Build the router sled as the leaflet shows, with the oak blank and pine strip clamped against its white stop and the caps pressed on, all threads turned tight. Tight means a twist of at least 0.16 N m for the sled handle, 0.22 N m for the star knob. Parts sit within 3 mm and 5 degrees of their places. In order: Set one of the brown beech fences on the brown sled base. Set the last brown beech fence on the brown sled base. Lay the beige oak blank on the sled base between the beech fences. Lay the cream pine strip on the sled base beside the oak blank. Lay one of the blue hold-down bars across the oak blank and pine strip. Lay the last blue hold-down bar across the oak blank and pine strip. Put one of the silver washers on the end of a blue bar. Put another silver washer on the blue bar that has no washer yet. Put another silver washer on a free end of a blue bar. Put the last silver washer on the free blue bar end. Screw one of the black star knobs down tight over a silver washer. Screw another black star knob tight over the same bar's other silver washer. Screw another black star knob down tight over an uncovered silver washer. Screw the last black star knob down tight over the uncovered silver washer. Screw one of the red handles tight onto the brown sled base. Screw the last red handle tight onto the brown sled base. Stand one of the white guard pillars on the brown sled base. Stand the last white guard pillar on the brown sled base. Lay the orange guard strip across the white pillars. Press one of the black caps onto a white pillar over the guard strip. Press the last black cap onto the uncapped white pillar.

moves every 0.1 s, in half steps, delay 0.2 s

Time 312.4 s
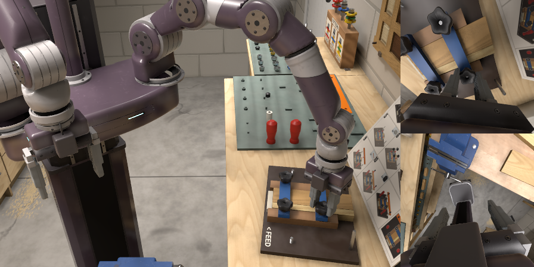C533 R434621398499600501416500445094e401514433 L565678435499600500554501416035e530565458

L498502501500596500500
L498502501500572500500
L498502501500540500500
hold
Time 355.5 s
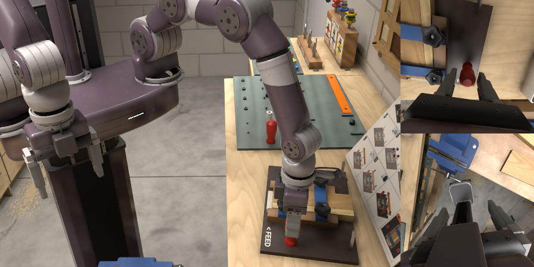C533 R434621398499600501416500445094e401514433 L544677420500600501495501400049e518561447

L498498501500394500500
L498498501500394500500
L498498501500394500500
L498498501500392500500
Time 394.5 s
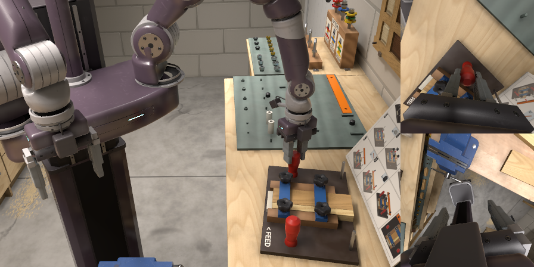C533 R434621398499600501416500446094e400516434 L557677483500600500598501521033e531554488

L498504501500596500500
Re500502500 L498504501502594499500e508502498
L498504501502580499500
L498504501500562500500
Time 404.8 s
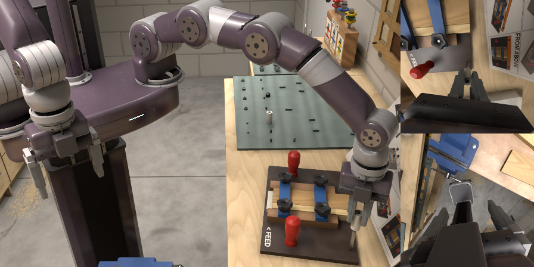C533 R434621398499600501416499445094e400516434 L577667413499600500590501456018e530574450

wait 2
L496498502
L497500504
L497504504
L499508503498500501500
L498510501
L498512501
L498512501
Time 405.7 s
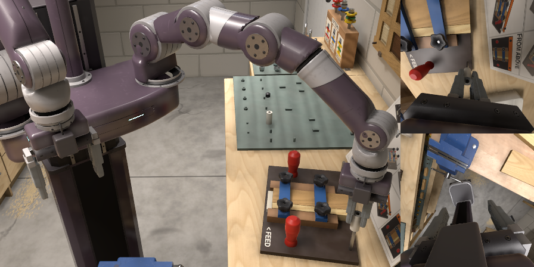C533 R434621398499600501416500445094e400516434 L577669413499600500590501456018e530575450

L496508502
L496502502
hold
hold
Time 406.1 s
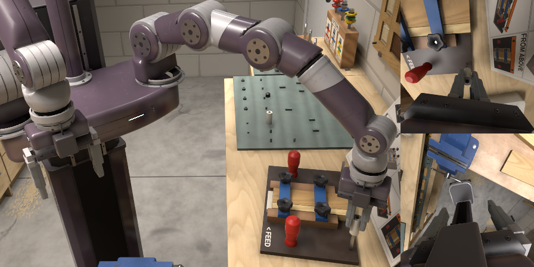C533 R435621398499600501416499446094e400516434 L577671413499600499590501456018e531577450

hold
L498508501
L498518501
L498530501
L498538501
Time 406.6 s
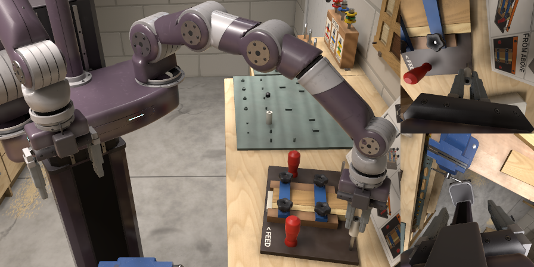C533 R434621398499600501416500446094e400516434 L577673413499600500590501456018e531579450

L496542502
L498538501
L498526501
L498512501499500498500
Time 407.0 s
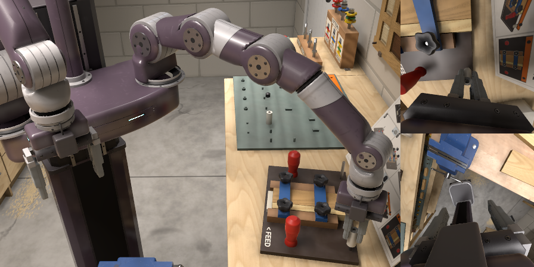C533 R435621398499600501416500446094e400516434 L577683413498600500590501456018e531587449

L498504501
hold
hold
hold
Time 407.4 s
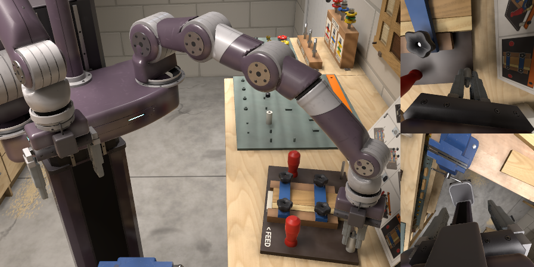C533 R434621398499600501416500446094e400516434 L577685413499600499590500456018e531589449

L496496502500500500516
hold
L497498499
hold
L498498501
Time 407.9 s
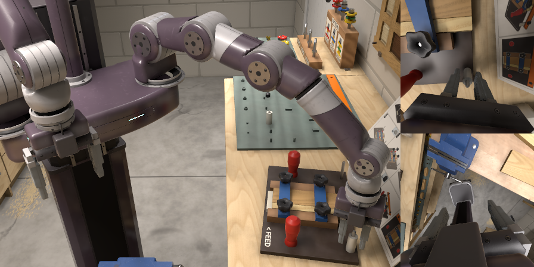C533 R434621398499600501416499446094e400516434 L577685413499600499590501456034e531588449

hold
hold
hold
L496488502
L496478502
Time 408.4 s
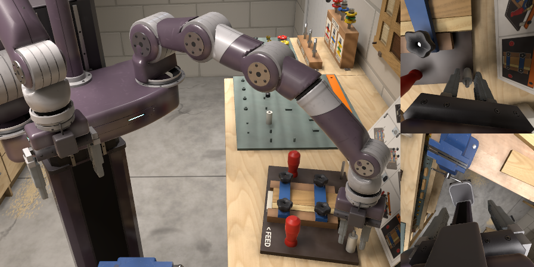C533 R434621398499600501416499445094e400516434 L577685413499600499590501456034e531589449

L498462501
L496448502
L494442515
L491444530500502500506
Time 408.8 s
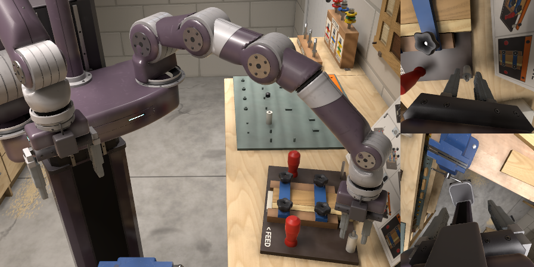C533 R435621398499600501416499446094e400516434 L577677413499600499590500456034e531581449

L487456555
L484468579
L482478596503502501500
L481486606
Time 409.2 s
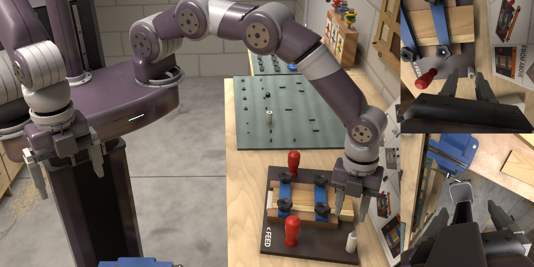C533 R434621398499600501416500445094e400516434 L574668424500600499589500455040e530566456

L480488609502502499500
L480488609502504499500
L477488608
L478488610503502501500
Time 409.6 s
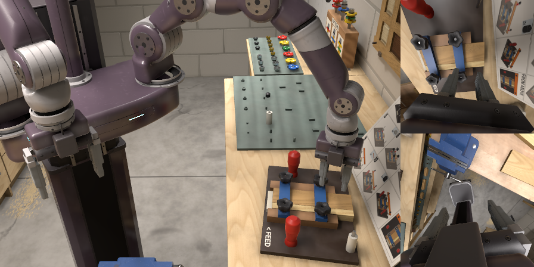C533 R435621398499600501416499446094e400516434 L571665447500600499588499453040e530554468

L478490610503502501500
L478492610
L478496610501502502500
L478498610501504502500
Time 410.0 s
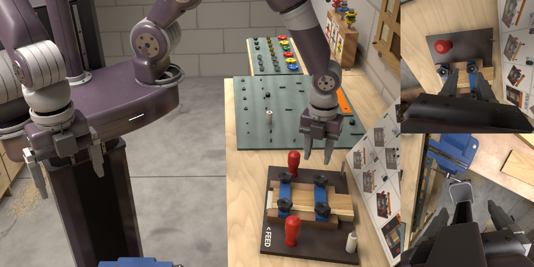C533 R435621398499600501416500445094e400516434 L566663471500600500588500452040e529547481

L479500612502504499500
L479504612
L480506609503502501500
L477510608503502501500
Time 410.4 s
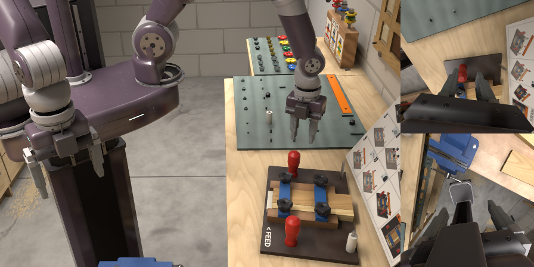C533 R435621398499600501416500446094e400516434 L562663494500600499587499450040e528545496

L478512610502502499500
L478514610502504499500
L479514612
L478512610503502501500
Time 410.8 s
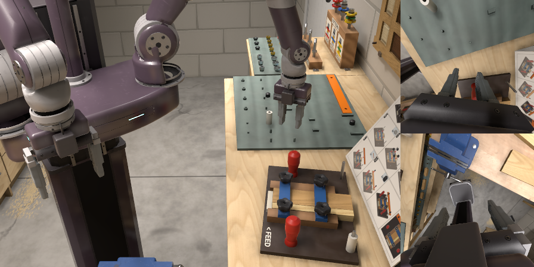C533 R435621398499600501416500446094e400516434 L558666518500600499585499448040e527546511

L477512608503502501500
L479512607
L480512600503502501500
L483512589
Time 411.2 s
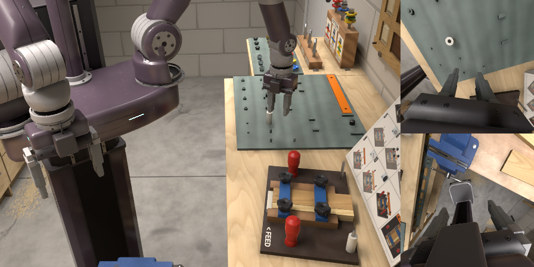C533 R434621399499600501416500445094e400516434 L554669541500600499585499447040e524550526

L488508566502502499500
L492504539
L496500518
hold
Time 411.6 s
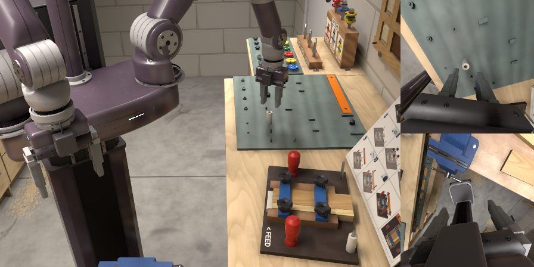C533 R434620399499600501416500446094e400516434 L551671555500600499584499446040e522554535

hold
hold
hold
hold
hold
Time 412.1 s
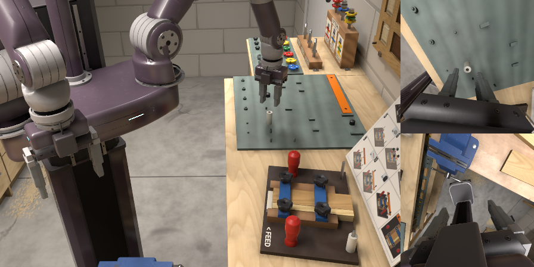C533 R434621399499600501416499445094e400516434 L551671556500600499584500446040e522554535

hold
L498498496
hold
hold
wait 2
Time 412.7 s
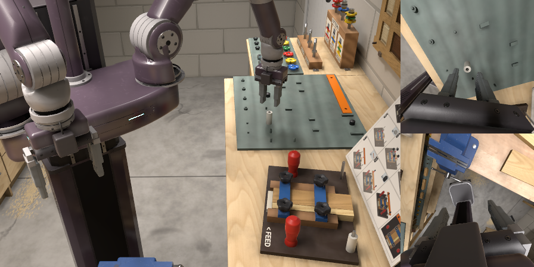C533 R434621399499600501416499446094e400516434 L551671556500600499584500446040e522554535

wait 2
L499510498
L499522498
L499536498
L497546499501500502500
L497544499
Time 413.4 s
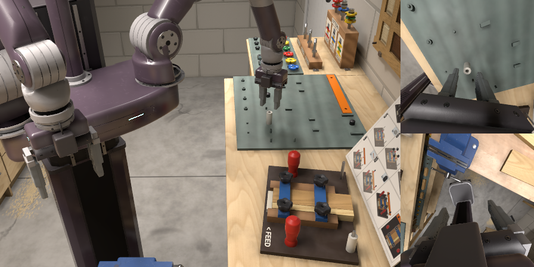C533 R434621399499600501416500446094e400516434 L551676556500600499584500446040e523558536

L499536498
L499524498
L497512499
L497504499
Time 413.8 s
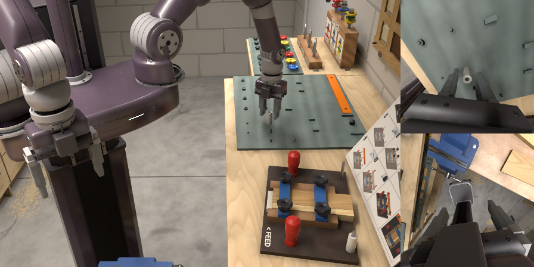C533 R434620399499600501416499445094e400516434 L551685556499600500584501446040e525565537

hold
hold
L499496498500500500460
hold
hold
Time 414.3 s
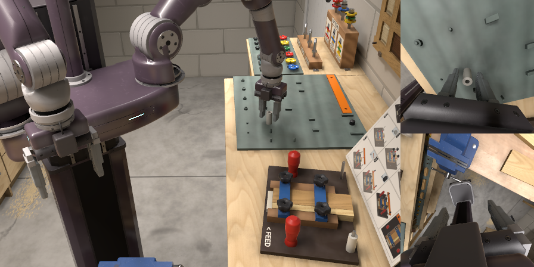C533 R434621399499600501416499446094e400516434 L551685556499600500584501446028e526565538

hold
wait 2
L498490501
L499478498
L501464493
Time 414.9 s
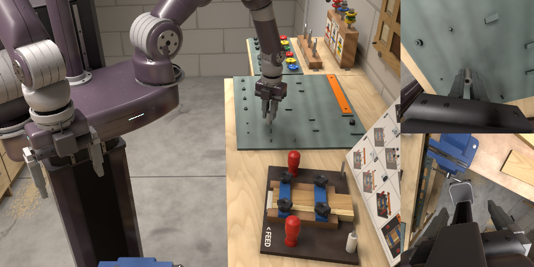C533 R434621399499600501416499446094e400516434 L551685556499600500584501446018e525565537

L504452486500498500500
L512448468500496500500
L523452446500494500500
L535460426500490500500
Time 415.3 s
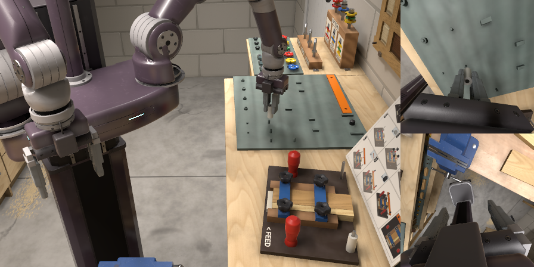C533 R434620399499600500416499446094e400516434 L553675552499600500585501447018e524557533

L542468411498488501500
L546474402498488501500
L547476399499488498500
L547478399499486498500
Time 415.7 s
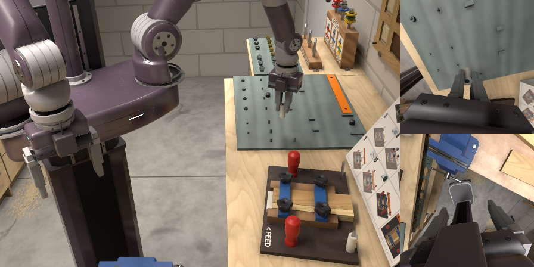C533 R434621399499600500416499446094e400516434 L562668534499600501589501454018e528551520

L547480399497486499500
L547484399497486499500
L548488401497488499500
L549490398497488499500
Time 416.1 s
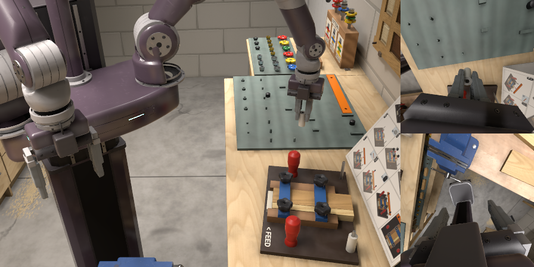C533 R434621398499600501416499445094e400516434 L572664513499600501593501463018e532550506

L547492399497486499500
L547496399499486498500
L546502404499488498500
L538510420497490499500
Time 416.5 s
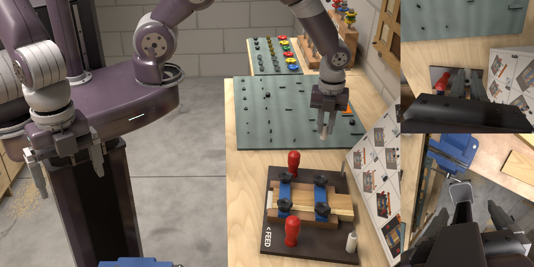C533 R435621398499600501416499445094e400516434 L583663491499600501596501473018e536554493

L528516439497492499500
L517518464499494498500
L506514485
L500506496
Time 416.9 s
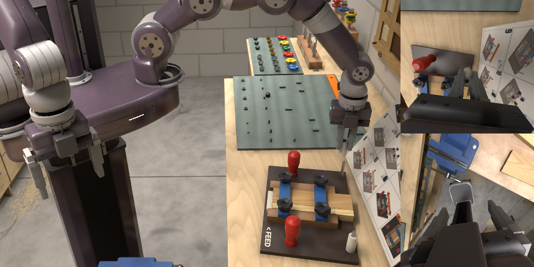C533 R435621398499600501416499445094e400516434 L590666477499600501598501479018e540561485

hold
hold
hold
hold
hold
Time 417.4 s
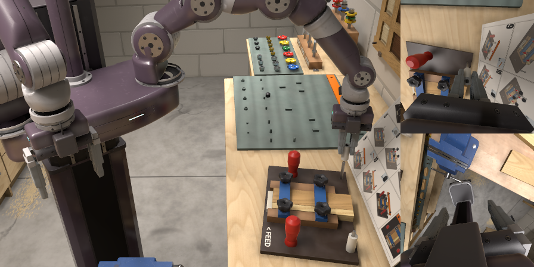C533 R435621398499600501416499446094e400516434 L590667476499600500598501479018e540562485

L496498502
L497496504
L497496504
hold
hold
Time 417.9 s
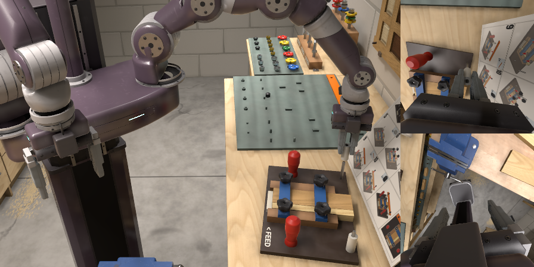C533 R435621398499600501416499446094e400516434 L590667477499600500598501479018e540562485

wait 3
L497498499
L497500499
L496502497498500501500
L496506497
L497510499
L497512499499500498500
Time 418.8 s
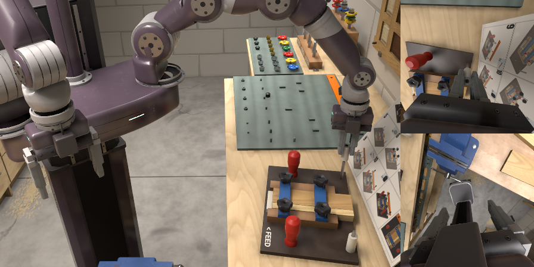C533 R435621398499600501416499446094e400516434 L590668476499600500598501479018e540563485

L496510500
L496506502
L498502501
hold
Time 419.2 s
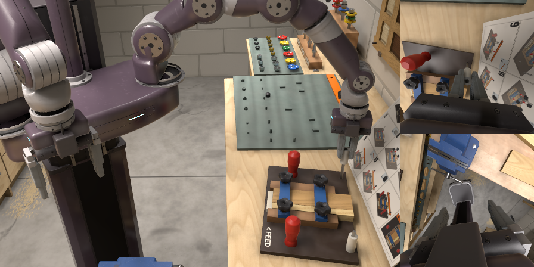C533 R435621398499600501416499445094e400516434 L590671476499600499598500479018e541565485

hold
hold
L496506500
L496518500
